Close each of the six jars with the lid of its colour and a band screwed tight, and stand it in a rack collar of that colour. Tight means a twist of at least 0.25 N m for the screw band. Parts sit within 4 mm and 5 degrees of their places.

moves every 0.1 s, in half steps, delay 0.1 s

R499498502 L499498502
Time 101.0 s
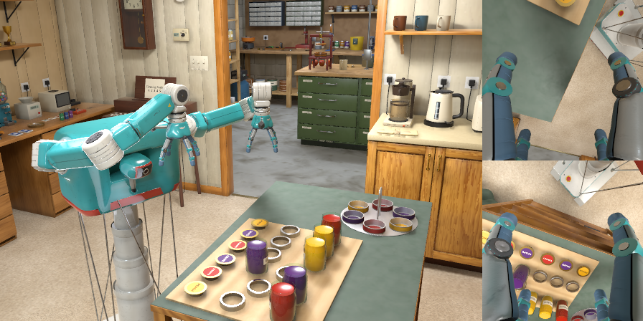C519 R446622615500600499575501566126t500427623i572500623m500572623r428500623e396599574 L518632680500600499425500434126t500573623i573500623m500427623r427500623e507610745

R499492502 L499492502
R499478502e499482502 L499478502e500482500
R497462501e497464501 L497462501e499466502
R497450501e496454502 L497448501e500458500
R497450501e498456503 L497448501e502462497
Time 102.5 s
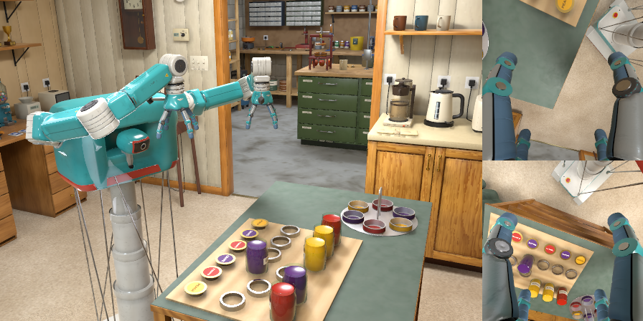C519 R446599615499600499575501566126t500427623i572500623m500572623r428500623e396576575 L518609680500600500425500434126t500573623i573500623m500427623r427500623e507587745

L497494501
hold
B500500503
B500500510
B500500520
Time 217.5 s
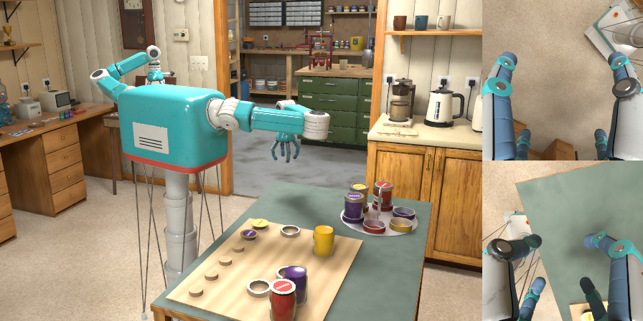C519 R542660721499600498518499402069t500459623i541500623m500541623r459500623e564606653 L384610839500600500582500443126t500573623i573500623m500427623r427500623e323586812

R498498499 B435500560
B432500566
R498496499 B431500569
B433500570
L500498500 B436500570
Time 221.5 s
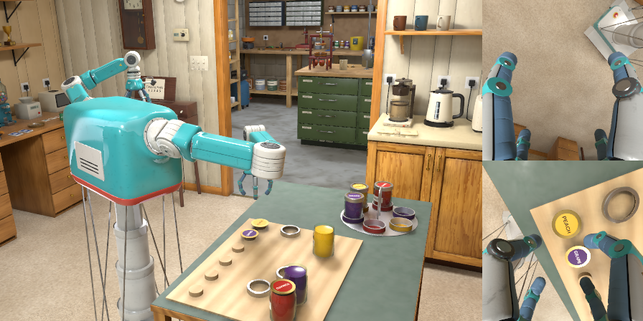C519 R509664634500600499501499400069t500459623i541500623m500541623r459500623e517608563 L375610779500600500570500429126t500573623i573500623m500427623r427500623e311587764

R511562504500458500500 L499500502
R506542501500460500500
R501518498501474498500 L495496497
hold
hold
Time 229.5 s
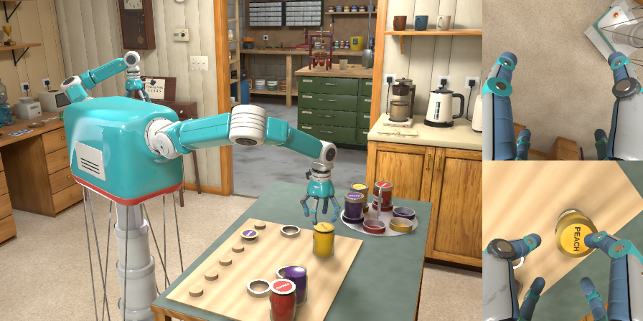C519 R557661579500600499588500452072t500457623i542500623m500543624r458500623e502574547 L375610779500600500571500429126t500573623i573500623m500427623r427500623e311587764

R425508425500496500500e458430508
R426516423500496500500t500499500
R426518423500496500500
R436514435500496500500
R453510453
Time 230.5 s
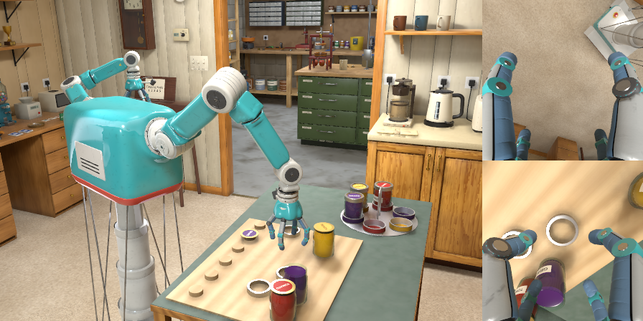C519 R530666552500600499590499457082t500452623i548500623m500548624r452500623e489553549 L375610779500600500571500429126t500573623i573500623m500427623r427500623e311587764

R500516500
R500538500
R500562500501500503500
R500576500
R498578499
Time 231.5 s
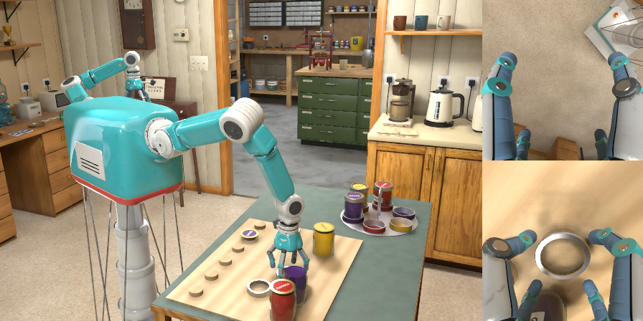C519 R530692552499600499590501457082t500453623i548500623m500548624r452500623e500573544 L375610779500600500571500430126t500573623i573500623m500427623r427500623e310587764

R500510500t500505500i495500500m500495500r505500500
Rt500505500i495500500m500495500r505500500
Rt500505500i495500500m500495500r505500500
Rt500505500i495500500m500495500r505500500
R500492500t500507498i490500498m500490498r510500498
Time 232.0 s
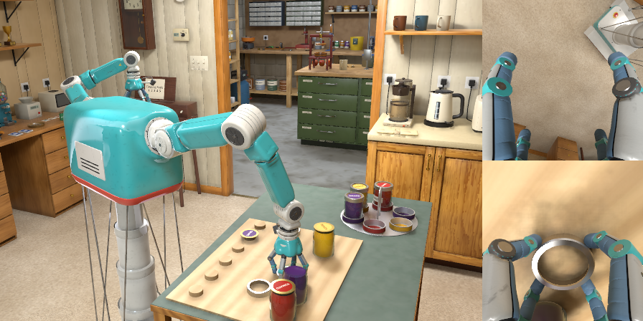C519 R530695552499600499590501457069t500460624i541500623m500542624r459500624e501576544 L375610779500600500571500430126t500573623i573500623m500427623r427500623e310587764

R500476500t500518494i474500492m500474492r526500492
R500454500t500528489i461500483m500460483r539500483
R498428499t500530488i459500481m500458481r541500481
R498408499t500529489i460500482m500459482r540500482
R498398499502506501500
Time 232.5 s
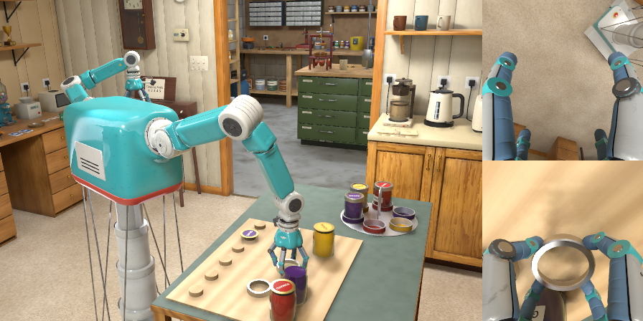C519 R530684552499600499590500457064t500462622i539500622m500540623r461500623e496564547 L375610779500600500571500429126t500573623i573500623m500427623r427500623e311587764

R499398495502514501500
R495408481500522500500
R494424467500526500500
R492452449502526501500
R489480431500528500500
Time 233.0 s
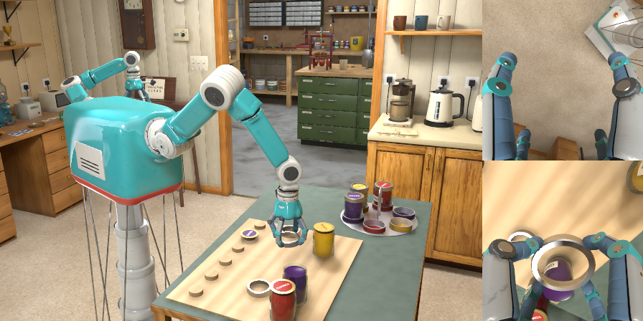C519 R530662549499600499583500444064t500462622i539500622m500540623r461500623e487550549 L375610779500600500571500429126t500573623i573500623m500427623r427500623e311587764

R486500416500528500500
R486508404500528500500
R483512401500528500500
R483514401498528499500
R484514403498528499500
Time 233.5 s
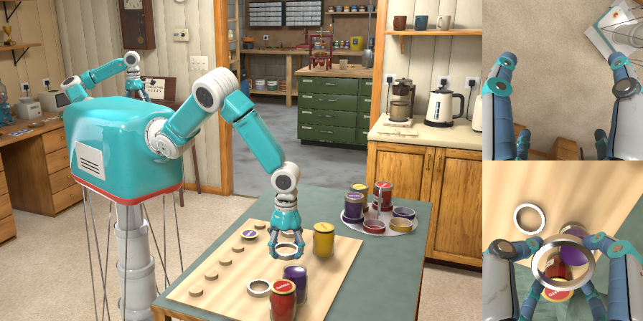C519 R525662523499600500563500422064t500462622i539500622m500540623r461500623e484554543 L375610779500600500571500429126t500573623i573500623m500427623r427500623e311587764

R484512410500528500500
R490508430500524500500
R492504454499516502500
R495500476497508501500
R500498493498504499500
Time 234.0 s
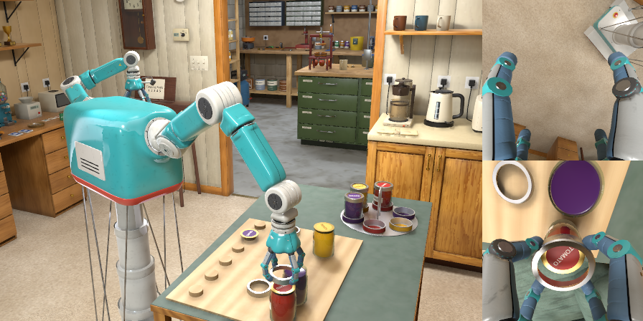C519 R522665505499600500546500411064t500462622i539500622m500540623r461500623e486560540 L375610779500600500571500429126t500573623i573500623m500427623r427500623e311587764

hold
hold
R498510499
R497522498
R498528496502500501500
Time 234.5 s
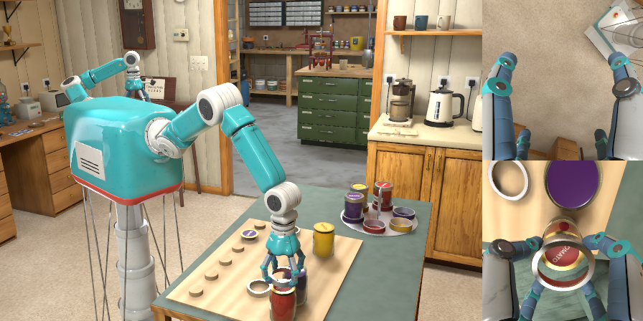C519 R522667505499600499545500411064t500462622i539500622m500540623r461500623e487562540 L375610779500600500571500429126t500573623i573500623m500427623r427500623e310587764

R499526497
R500522500
R500514500
R500512500
R500512500
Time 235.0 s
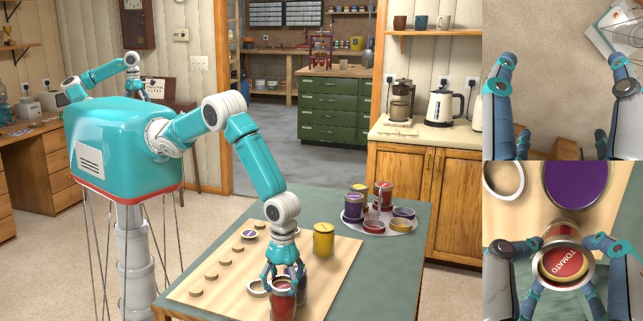C519 R522671504500600500545500410064t500462622i539500622m500540623r461500623e489565539 L374610780501600500571500430126t500573623i573500623m500427623r427500623e310587764

hold
hold
R500498500t500528490i461501484r540501482
R500488500
R501488503
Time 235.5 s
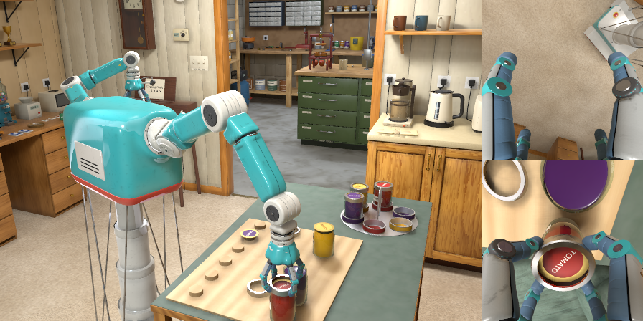C519 R522671504499600501545501411064t500462622i539500622m500540623r461500623e489565539 L375610779500600500571500429126t500573623i573500623m500427623r427500623e310587764

hold
R499502502i461501483r540501482 L499498502
R500510500
R500514500
R500510500
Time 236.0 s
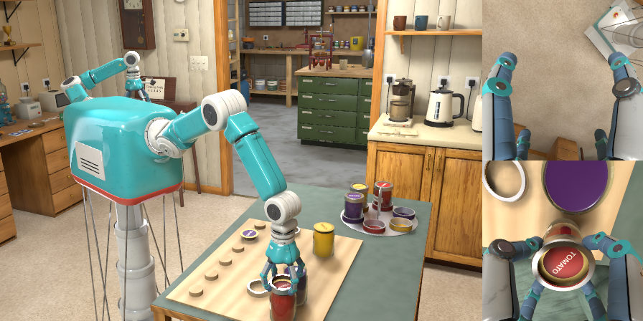C519 R522671505499600500545500411064t500462622i539500622m500540623r461500623e489564540 L375610779500600500571500429126t500573623i573500623m500427623r427500623e311587764

hold
R500506500i461501483r540501482
Ri461501483r540501482
Ri461501483r540501483
R500506500500506500500i461501483r540501483
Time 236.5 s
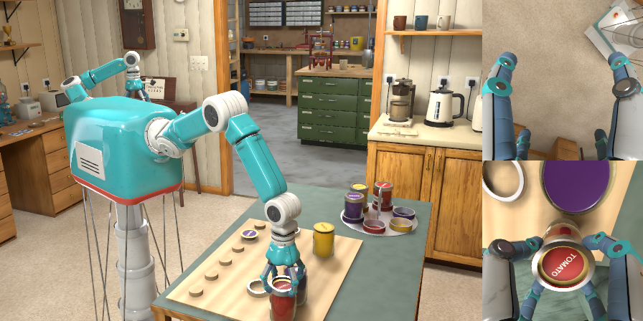C519 R522672505499600500545500411064t500462622i539500622m500540623r461500622e489565540 L375610780501600500571500429126t500573623i573500623m500427623r427500623e311587764

R500506500500544500500i461501483r540501482
R500506500502584501500i461501483r540501482
R498506499502602501500i461501483r540501482
R498506499500608500500i461501483r540501482
R497506501500608500500i461501483r540501482
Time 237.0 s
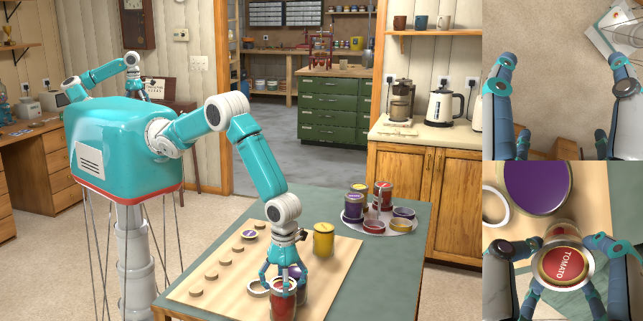C519 R522672505499600499486499401064t500462622i539500622m500540623r461500622e491565541 L375610780500600500571500429126t500573623i573500623m500427623r427500623e311587764

R497506501502608501500i461501483r540501483
R499508502502608501500i460502483r540502483
R499508502500606500500i460502483r540502482
R499506502500608500500i461502483r540502482
R498508503502608501500i461502483r540502482
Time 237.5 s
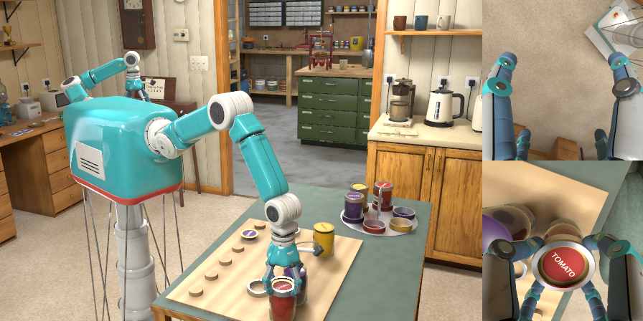C519 R522672504499600499414499449064t500462622i539500622m500540623r461500622e493565542 L375610780500600500571500429126t500573623i573500623m500427623r427500623e311587764

R498508503502608501500i460502483r540502483
R498508503500608500500i460502483r540502483
R498508503500608500500i460502483r540502482
R498508503502608501500i461502483r540502482
R498508503502608501500i461502483r540502483
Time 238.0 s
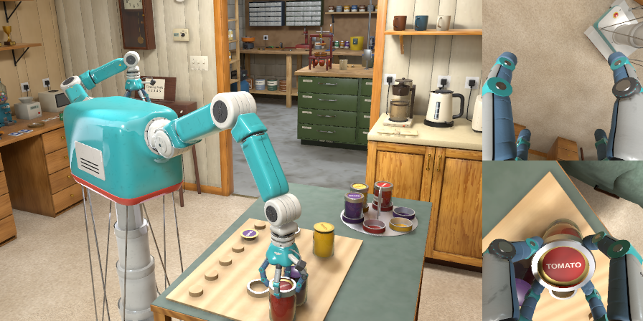C519 R522673504499600499410500544064t500462622i539500622m500540623r461500622e495565544 L375610780500600500571500429126t500573623i573500623m500427623r427500623e311587764

R498508503502608501500i461502483r540502483
R498508503500608500500i461502483r540502482
R500508504500606500500i461502483r540502482
R500508504502606501500i461502483r540502482
R501508503502608501500i461502483r540502482
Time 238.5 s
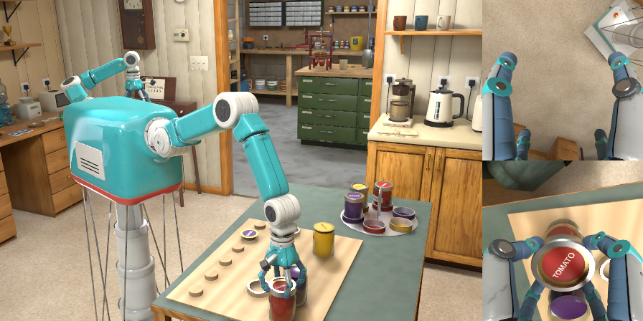C519 R522673504499600498488502599064t500462622i539500622m500540623r461500622e496566545 L375610780500600500571500429126t500573623i573500623m500427623r427500623e311587764

R501508503502608501500i461502483r540502482
R501508503502608501500i461502483r540502483
R501508503502608501500i461502483r540502482
R501508503500608500500i461502483r540502482
R501508503500608500500i461502483r540502482
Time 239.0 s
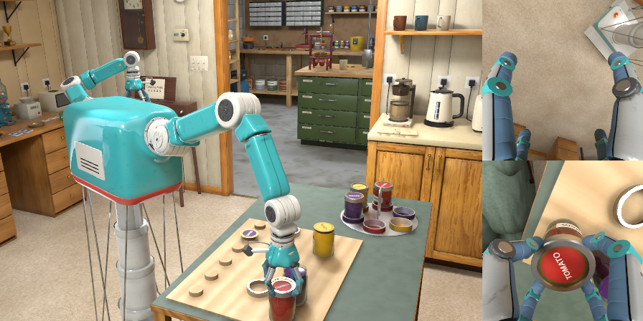C519 R522673504499600499576502565064t500462622i539500622m500540623r461500622e498566546 L375610780501600500571500429126t500573623i573500623m500427623r427500623e311587764

R502508501502608501500t500522494i469502490m500468489r531502489
R502508501503608499500t500508498i489501498m500488498r512501498
R502508501503602499500t500499500i501500500m500501500r499500500
R502506501502570501500t500498500i502500500m500502500r498500500
R502504501t500497500i503500500m500503500r497500500
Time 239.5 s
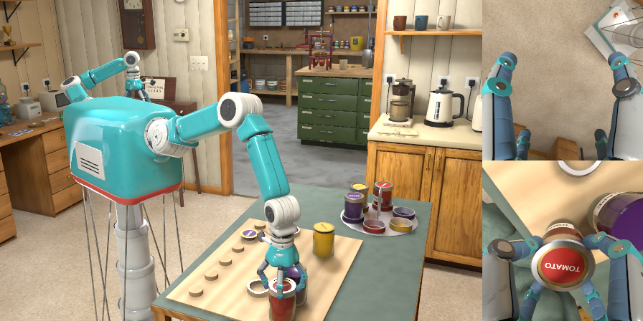C519 R522673504499600499594501467068t500460622i541500622m500541623r459500623e499567548 L375610780501600500571500429126t500573623i573500623m500427623r427500623e311587764

R502500501500470500500t500497500i503500500m500504500r497500500
R500496500500424500500t500495500i505500500m500505500r495500500
R500496500500402500500m500503500
R500498500501398498500
R498498499501398498500i501500501r499500501
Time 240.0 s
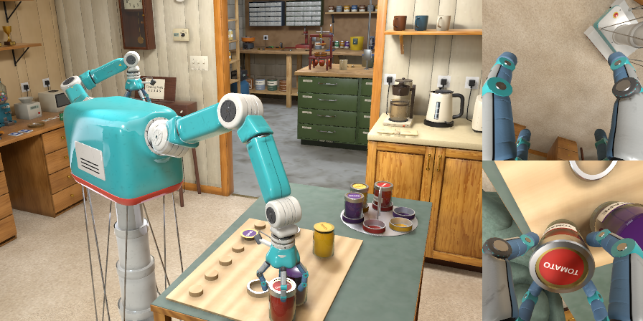C519 R522674505498600499599502516078t500454623i546500623m500546623r454500623e498567547 L375610779500600500571500429126t500573623i573500623m500427623r427500623e311587764

R498496499500400500500
R500496500500400500500
R500498500500398500500t500505500i496500500m500496500r504500500
R498498499498398499500t500505501i495500500m500495501r505500500
R500496500500406500500t500505501
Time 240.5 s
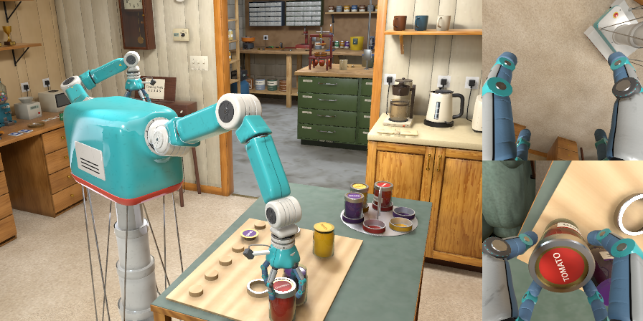C519 R522674505498600499544501590075t500456623i545500623m500544623r455500623e497567546 L375610779500600500571500429126t500573623i573500623m500427623r427500623e311587764

R500496500500440500500t500505500i495500500m500495500r505500500
Rt500501500i495500500m500495500r505500500
Ri495500500m500499500r505500500
Rt500506499i492500499m500491499r508500499
Rt500519495i476500493m500475493r524500493
R500504500500504500500t500529490i462500484m500462484r538500484
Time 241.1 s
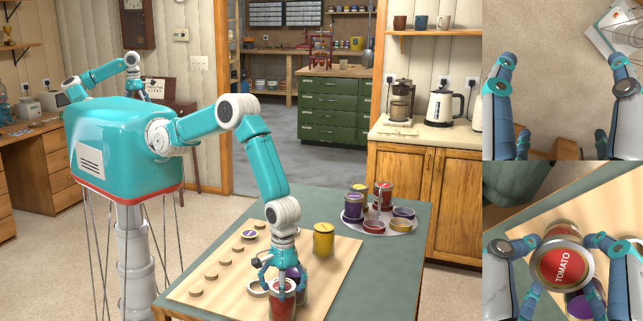C519 R522674505499600499510501599069t500458623i541500623m500540623r459500624e497566546 L375610779500600500571500429126t500573623i573500623m500427623r427500623e311587764

R500508500500512500500t500531489i459500482m500459481r541500482
R500512500500542500500
R500516500500576500500
R500520500502592501500
R498522499502594501500
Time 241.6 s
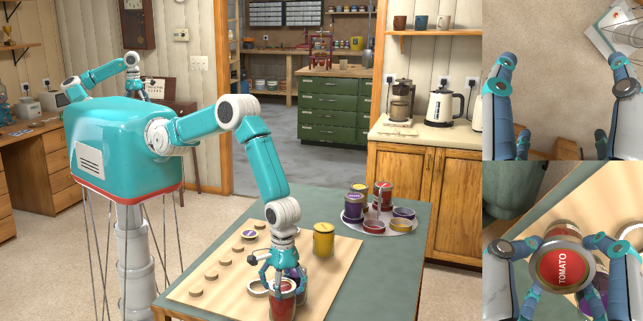C519 R522675505499600498539502592064t500461623i539500622m500538623r461500623e498567546 L374610780501600500571500429126t500573623i573500623m500427623r427500623e311587764

R497522501502586501500
R497524501502576501500
R497524501503570499500
R497524501503566499500
R497524501502566501500
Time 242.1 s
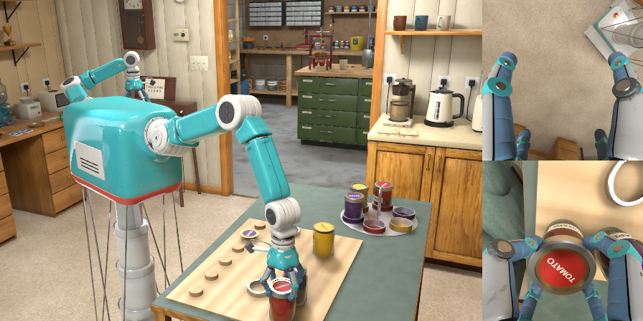C519 R522675504499600498591501541064t500461622i539500622m500538622r461500622e498568546 L374610780501600500571499429126t500573623i573500623m500427623r427500623e311587764

R497524501503568502500
R497524501503558502500
R499526502502540501500
R502502497500494500500 L503496495
hold
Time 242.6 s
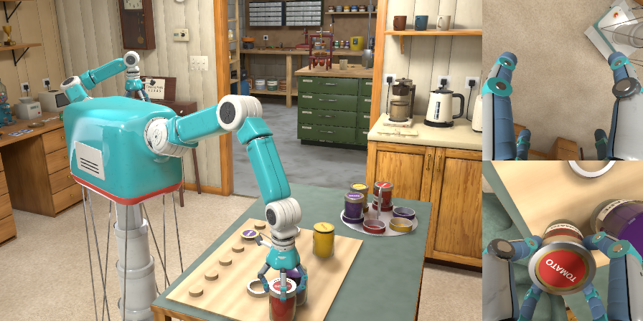C519 R522675504499600499600501493064t500461622i539500622m500538622r461500622e499568546 L374610780501600500571499429126t500573623i573500623m500427623r427500623e311587764

hold
R501504498500502500500 L500496500
R501504498
R501502498
R499484497
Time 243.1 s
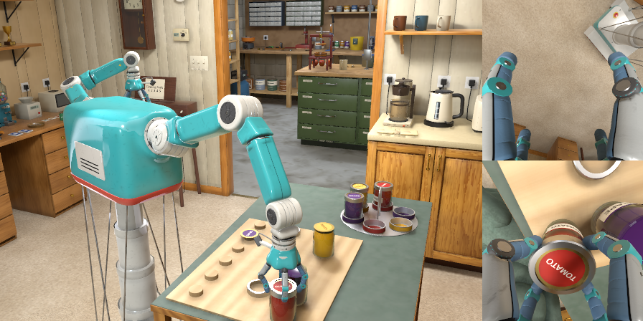C519 R523675504498600499600502500064t500461622i539500622m500538622r461500623e499568546 L375610780501600500571500429126t500573623i573500623m500427623r427500623e311587764

R499460497
R501426498500492500500
R499396502501482498500
R502386504501472498500
R507388504500466500500
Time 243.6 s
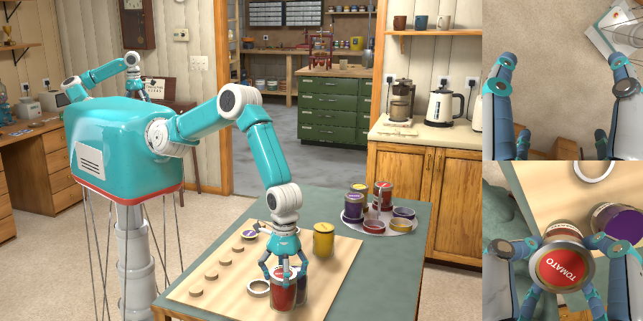C519 R523662504499600500600501506064t500461622i539500622m500538623r461500623e498560552 L375610779500600500571500429126t500573623i573500623m500427623r427500623e311587764

R515396511500464500500
R524404518500462500500
R533418526500462500500
R541436533500464500500
R552456541500464500500
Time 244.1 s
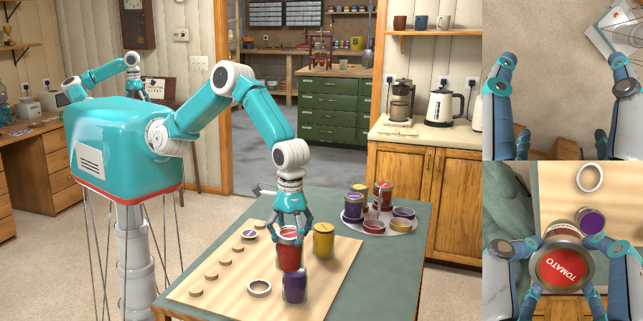C519 R529635509499600500591501542064t500461622i539500622m500538623r461500623e493547562 L375610779500600500571500429126t500573623i573500623m500427623r427500623e311587764

R563472547500464500500
R570488554500464500500
R575502562500464500500
R579508564501464498500
R580510562501464498500
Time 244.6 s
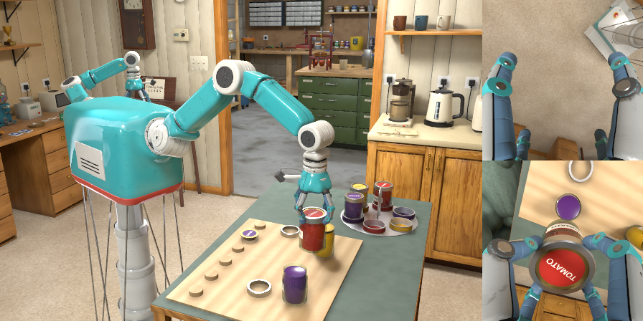C519 R546631522498600499573502568064t500461622i539500622m500538623r461500623e496548565 L375610779500600500571500429126t500573623i573500623m500427623r427500623e311587764

R581510565501464498500
R581508565500464500500
R575506559500466500500
R565506551501468498500
R556504543501472498500
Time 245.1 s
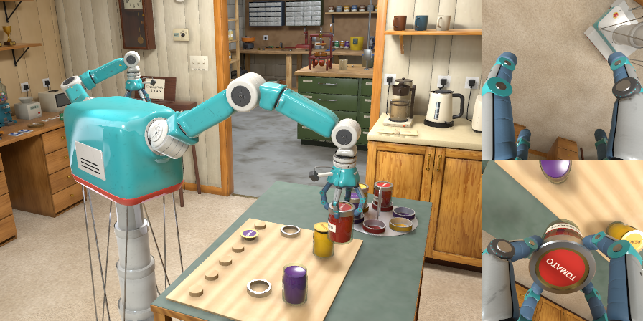C519 R568636539498600499547502588064t500461622i539500622m500538623r461500623e504559564 L375610779500600500571500429126t500573623i573500623m500427623r427500623e311587764

R545500535501476498500
R530498524503482499500
R514498512503490499500
R502496504
hold
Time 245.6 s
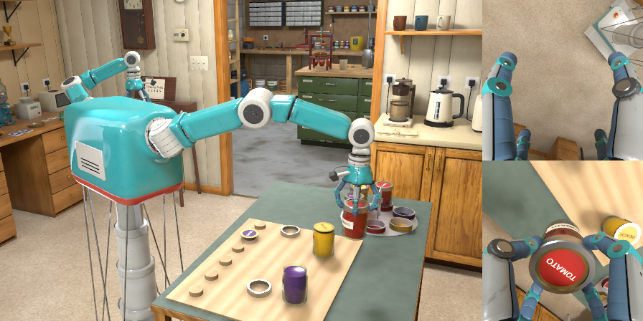C519 R578638547498600499529501596064t500461622i539500622m500538623r461500623e510569566 L375610780500600500571500429126t500573623i573500623m500427623r427500623e311587764

hold
hold
B501500501
B503500503
B504500506
